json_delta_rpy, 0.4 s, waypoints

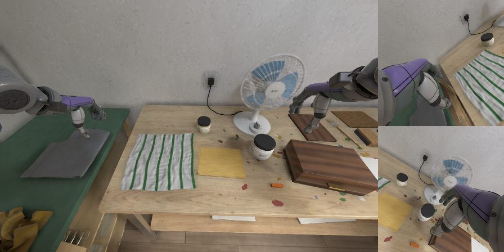R 411 -321 459, 0 1 -100, 99 -13 0, 69, tips 15 5 125, 24 89 126, 7 89 126, -10 40 66. L 438 307 407, 4 0 -100, -99 10 -4, 63, tips 15 -8 125, 21 -86 125, 4 -86 125, -13 -86 122. Base. Head 0 43. Camera 102 0 721, 73 0 -68, 0 -100 0

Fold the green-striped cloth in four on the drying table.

{"right": {"position": {"x": -0.5, "y": 0.0, "z": 0.0}, "rotation": {"roll": 0.0, "pitch": -0.1, "yaw": 0.0}, "thumb": {"thumb_x": 0.0, "thumb_y": -0.2, "thumb_z": 0.0}, "index": {"index_x": 0.0, "index_y": 0.2, "index_z": 0.0}, "middle": {"middle_x": 0.0, "middle_y": 0.2, "middle_z": 0.0}, "ring": {"ring_x": 0.0, "ring_y": 0.1, "ring_z": -0.5}}, "left": {"position": {"x": -0.6, "y": -0.1, "z": 0.1}, "grip": 0.65, "thumb": {"thumb_x": 0.0, "thumb_y": -0.2, "thumb_z": 0.0}, "index": {"index_x": 0.1, "index_y": 0.4, "index_z": -0.3}, "middle": {"middle_x": 0.0, "middle_y": -0.4, "middle_z": 0.0}, "ring": {"ring_x": -0.1, "ring_y": -0.6, "ring_z": 0.0}}, "base": {"forward": 1.5, "left": 45.8, "turn_left": -0.5}}
